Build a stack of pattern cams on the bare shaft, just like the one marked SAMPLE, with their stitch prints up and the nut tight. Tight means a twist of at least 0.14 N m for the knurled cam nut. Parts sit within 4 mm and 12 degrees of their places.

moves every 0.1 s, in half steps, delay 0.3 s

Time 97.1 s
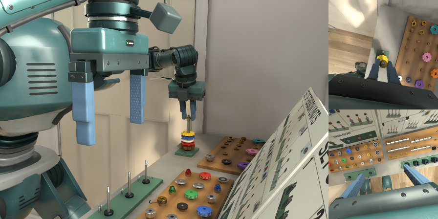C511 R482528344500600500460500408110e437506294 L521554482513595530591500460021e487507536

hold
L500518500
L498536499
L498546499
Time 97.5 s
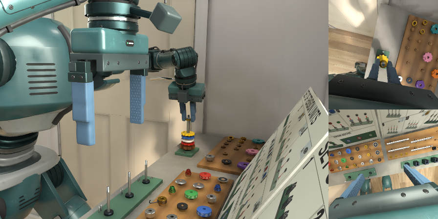C511 R482528344500600500460500408110e437506294 L521555482513595530591500460021e487507536

L500542500500500500515
L500528500500500500509
hold
hold
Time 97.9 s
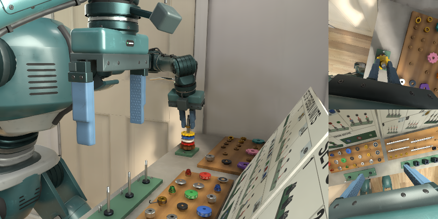C511 R482528344500600500460500408110e437506294 L521564482513595530592500460026e487508536

hold
hold
L500478500
L500454500
L500424500
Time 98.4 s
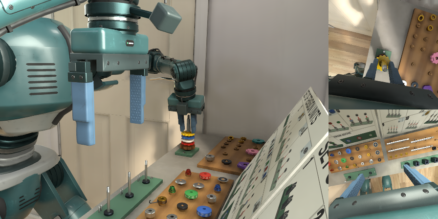C511 R482528344500600500460500408110e437506294 L521564482513595530592500460030e487508536

L504408500500498500526
L522426499497490501500
L545462500494478501500
L577500498491464504500
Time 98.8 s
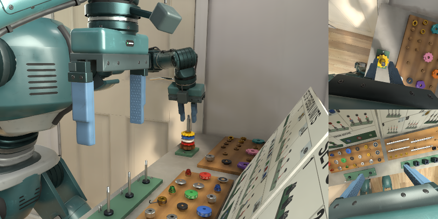C511 R482528344500600500460500408110e437506294 L521550482513595530592500460030e487507536

L600524499489452503500
L612538499487444501500
L614540499486442500500e548510462
L617540498487442499500e549508455
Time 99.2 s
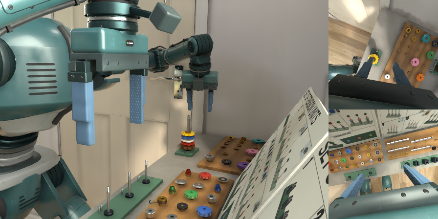C511 R482528344500600500460500408110e437506294 L536547482504597526599500483056e494508531

L620538497487444494500
L620540497488444493500
L620540497486442491500
L617538498488444490500
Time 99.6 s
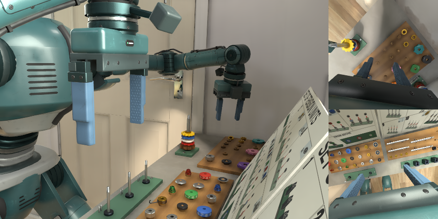C511 R482528344500600500460500408110e437506294 L560555482495599515597501525056e505510521

L614536499490448489500
L600542499492454490500
L584550498494462491500
L552546500495476492500
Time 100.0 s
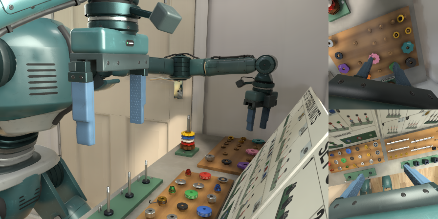C511 R482528344500600500460500408110e437506294 L584563482496600504579501561056e516513506

L523532500
L508516503
L503508499501500498500
L501504498
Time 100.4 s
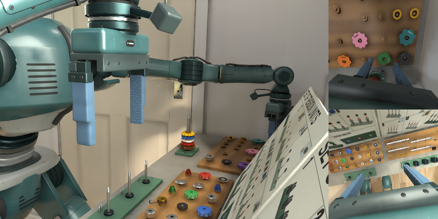C511 R482528344500600500460500408110e437506294 L595572481499600499567501575056e521516493

hold
hold
L500512500
L498526499500502500500
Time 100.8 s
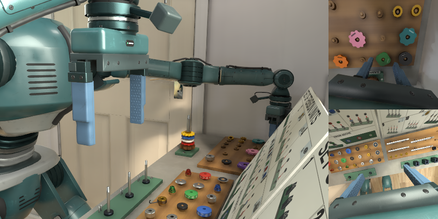C511 R482528344500600500460500408110e437506294 L596573481500600500566500575056e521516493

L498532499500504500500
L498528499500504500500
L500518500
hold
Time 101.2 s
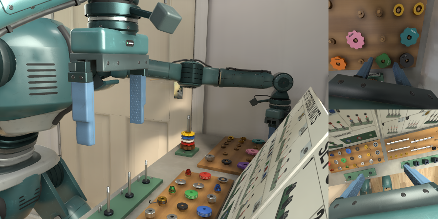C511 R482528344500600500460500408110e437506294 L596578481500600500568500573056e521518492

hold
L500500500500500500475
hold
hold
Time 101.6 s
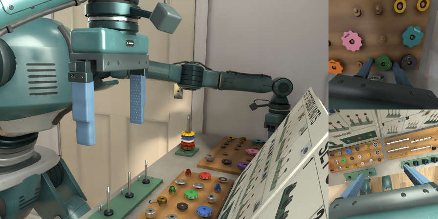C511 R482528344500600500460500408110e437506294 L596580481500600500568500573056e521519492

hold
hold
hold
hold
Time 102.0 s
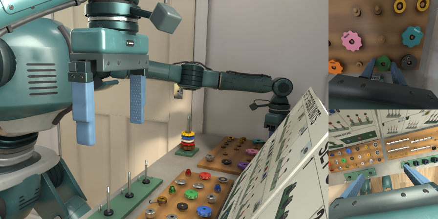C511 R482528344500600500460500408110e437506294 L596580481500600500568500573042e521519491

hold
L497478501
L491458499500494500500
L468448499500476500500e478480562
L442454502500458500500e464482588
L420458504500444500500
L399460503499428502500
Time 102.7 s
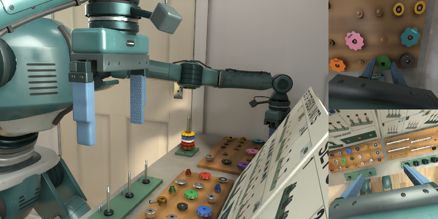C511 R482528344499600500460500408110e437506294 L593572481500600500563500578042e519517498

L386458501499418502500
L380456503499412502500
L379454502499412502500
L379454502500410504500
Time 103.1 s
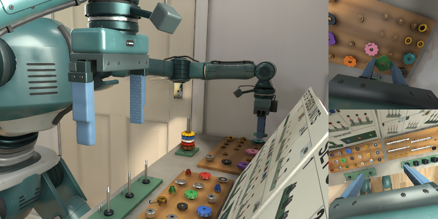C511 R482528344499600500460500408110e437506294 L576565481501600500526499597042e507514518

L379454502500410504500
L379456502499410502500
L381456501500412500500
L387456502499416502500
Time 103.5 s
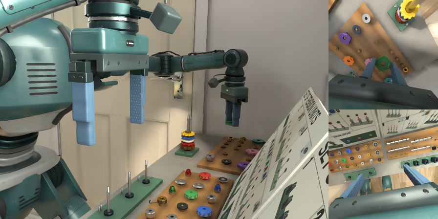C511 R482528344499600500460500408110e437506294 L551555482500600500463500593042e493509532

L406472503501430503500
L436500500501454503500
L465518499499474502500
L488516500
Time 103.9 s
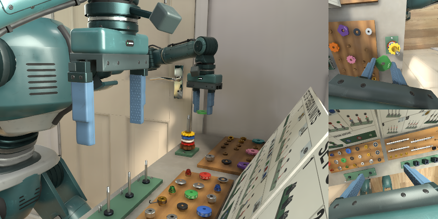C511 R482528344499600500460500408110e437506294 L527546482501600500416501555042e479504540

L497508501
hold
hold
hold
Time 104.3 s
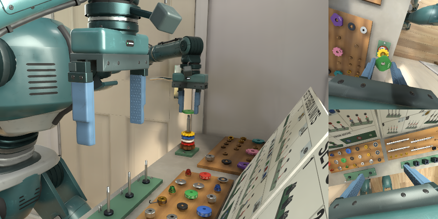C511 R482528344500600500460500408110e437506294 L521549482500600500409500540042e475503541

L502500501
L502502501
L500506500
L500508500
L500510500
L500510500
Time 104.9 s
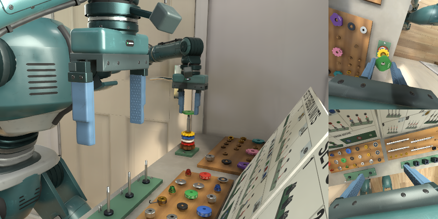C511 R482528344500600500460500408110e437506294 L521550482500600500409500541042e475503541

L500510500
L500510500
L500512500
L500512500
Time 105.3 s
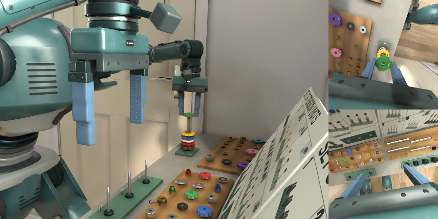C511 R482528344500600500460500408110e437506294 L521551482500600500409500541042e475503541

L500510500
L500510500
L500508500
hold
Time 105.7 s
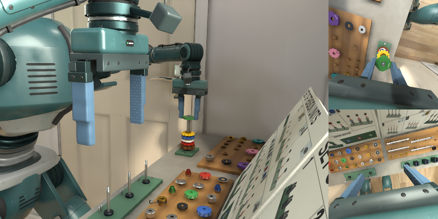C511 R482528344500600500460500408110e437506294 L521554482500600500409500541042e475503541

hold
hold
L500518500
L500536500
L499544502
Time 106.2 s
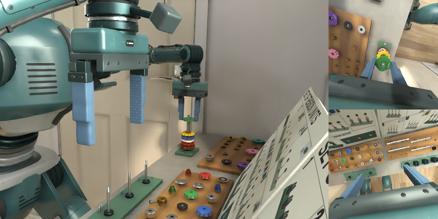C511 R482528344500600500460500408110e437506294 L521555482500600500409500541042e475503541

L499540502500498500514
L500526500500498500509
hold
hold
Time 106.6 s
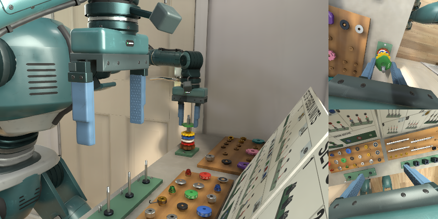C511 R482528344500600500460500408110e437506294 L521562482500600500409500541042e475503541

hold
hold
L500476500
L500450500e499506502
L502422501
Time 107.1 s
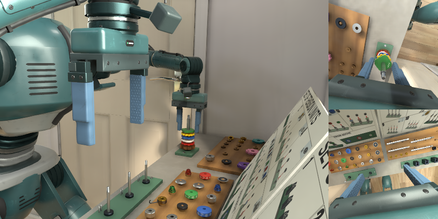C511 R482528344500600500460500408110e437506294 L521564482500600500408500540051e475503541

L507410504503502499483
L526438519506502499500
L549482535509500496500
L575522554516500493500
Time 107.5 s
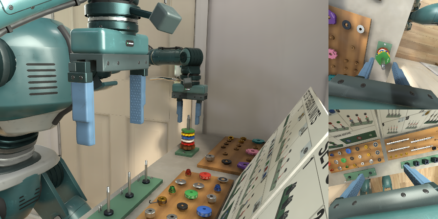C511 R482528344500600500460500408110e437506294 L521550482500600500408500540049e475504541

L592542567520500491500
L602552574520502491500
L604554575521502489500
L604554575521500489500
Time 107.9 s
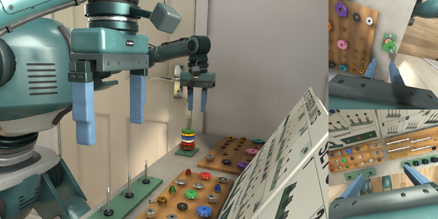C511 R482528344500600500460500408110e437506294 L535551493504599510408500540034e480505539

L601554573521500489500
L587558564520502491500
L570562551517502492500
L542550531
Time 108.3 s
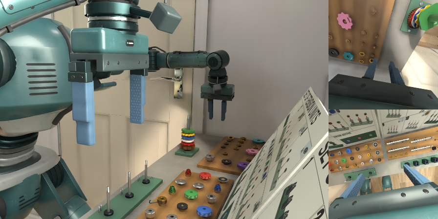C511 R482528344500600500460500408110e437506294 L557562508510597524409499540034e488509535

L516532512
L503516502502500497500
hold
hold
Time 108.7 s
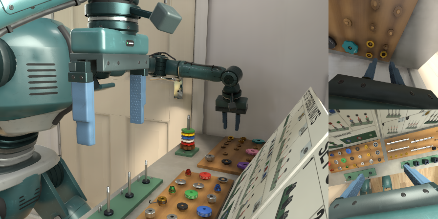C511 R482528344500600500460500408110e437506294 L566572516513594531409499541034e492512532

hold
L500514500
L500526500
L500532500
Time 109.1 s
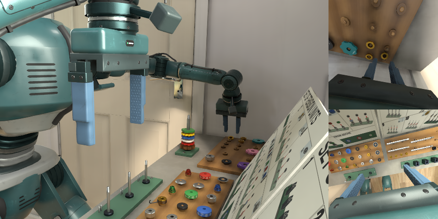C511 R482528344500600500460500408110e437506294 L566573515514594531409500541034e492512532

L500528500
L500518500
hold
hold
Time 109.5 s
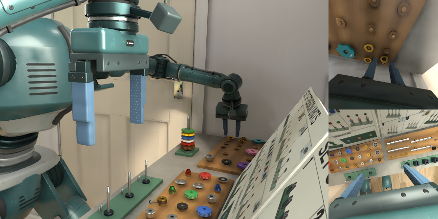C511 R482528344500600500460500408110e437506294 L566578516514594531409500541034e493513532

L500500500500500500475
hold
hold
hold
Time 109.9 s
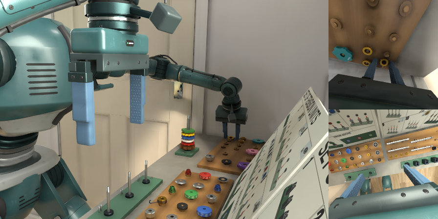C511 R482528344500600500460500408110e437506294 L567579516514594531409500541030e493514532

hold
hold
L498480499
L494460494497500501500
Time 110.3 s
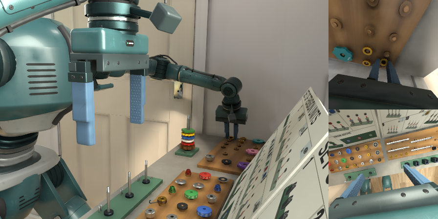C511 R482528344500600500460500408110e437506294 L567579516514594531409500541020e493514532

L472444480493500503500
L448438463490500505500
L426438449486500508500
L415442440483500508500
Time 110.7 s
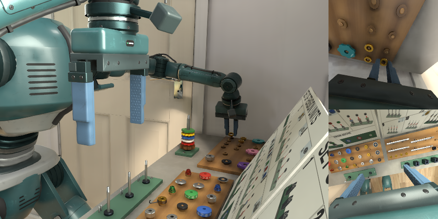C511 R482528344499600500460500408110e437506294 L563571513513595529409500541020e491512533

L410446436480498509500
L408446435480498509500
L408444435481500512500
L411444435481500512500
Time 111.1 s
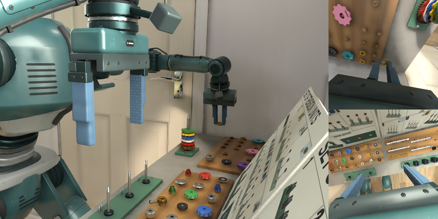C511 R482528344499600500460500408110e437506294 L548560502509598518409501541020e483506538

L417448441482498510500e482496510
L424456448485498509500e486502508
L446484461489500507500
L469512478
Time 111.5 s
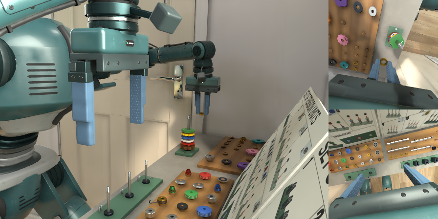C511 R482528344499600500460500408110e437506294 L529548489503600506409501541020e477504541

L486520491496500502500
L497512498
hold
L501500498
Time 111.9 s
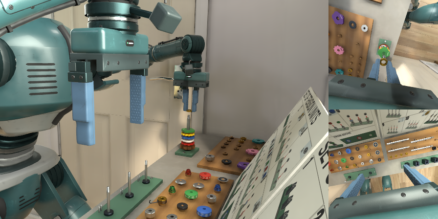C511 R482528344500600500460500408110e437506294 L521548483500600500409500541020e475504541

hold
hold
L500500500
L500502500
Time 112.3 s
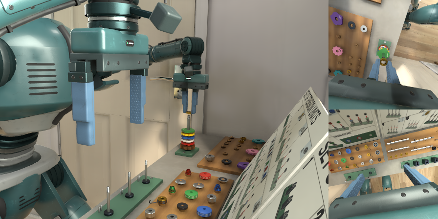C511 R482528344500600500460500408110e437506294 L521548483500600500409500541020e475504541

L498504499
L498508499
L500510500
L499510502
L499510502
L500510500
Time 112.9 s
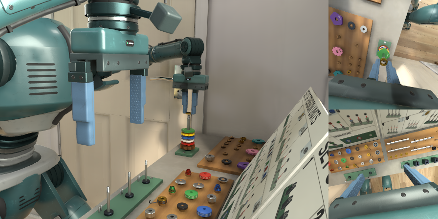C511 R482528344500600500460500408110e437506294 L521550483500600500409500541020e475504541

L500510500
L500510500
L500510500
L500510500
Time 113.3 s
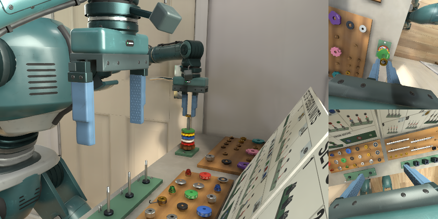C511 R482528344500600500460500408110e437506294 L521552483500600500409500541020e474503542

L500510500
hold
hold
hold
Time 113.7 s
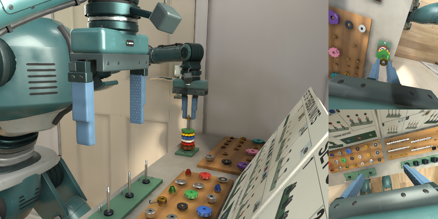C511 R482528344500600500460500408110e437506294 L521554483500600500409500541020e474503542

L500516500
L500530500
L500538500
L500534500500500500515
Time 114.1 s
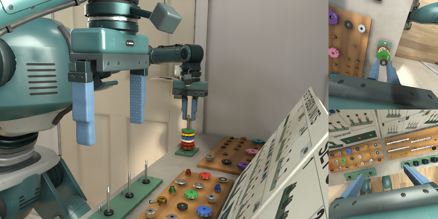C511 R482528344500600500460500408110e437506294 L521555483500600500409500541020e474503542

L499522502500500500509
hold
L500500500
hold
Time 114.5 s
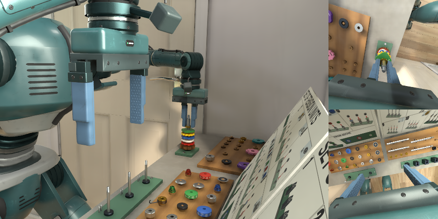C511 R482528344500600500460500408110e437506294 L521562483500600500409500541024e474503542

hold
L500478500
L501452498
L503426499
L510416495500500500527
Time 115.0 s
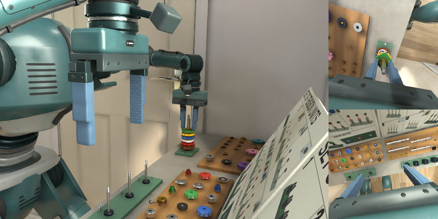C511 R482528344499600500460500408110e437506294 L521559483500600500409500541029e474503542

L532444482500502500500
L558486468502506501500
L586520457502508501500
L601536448500510500500
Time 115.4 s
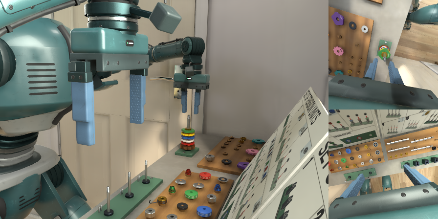C511 R482528344500600500460500408110e437506294 L524546481500600500409501541040e478504540

L606542444500512500500e591528434
L607544442501512498500e582526429
L610542442499510497500e578522421
L609544443499510497500
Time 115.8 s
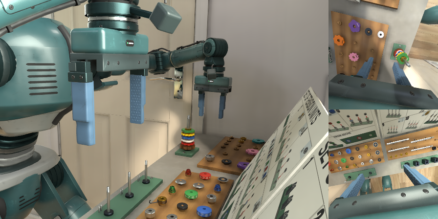C511 R482528344500600500460500408110e437506294 L547553470499600500412499548056e497510529

L611542444499510497500
L606544444501510498500
L592550451501510498500
L573554463499508497500
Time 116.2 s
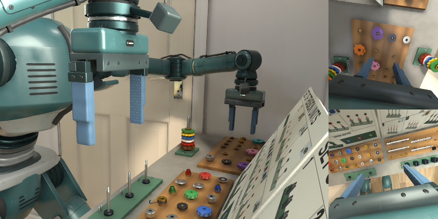C511 R482528344500600500460500408110e437506294 L567561459499600500416499554056e513515511

L543544480
L519530493500502496500
L504516500
L501508503
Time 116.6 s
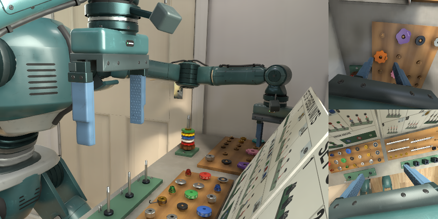C511 R482528344500600500460500408110e437506294 L582571451498600500419499558056e520519494

hold
hold
hold
L498502499500516500500
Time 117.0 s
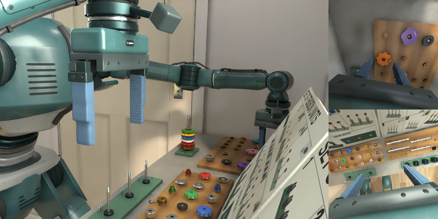C511 R482528344500600500460500408110e437506294 L582573451500600500419500558056e520520494

L498504499499534502500
L498510499499542502500
L498518499500540500500
L497528501500524500500e499504502
L497532501500510500475
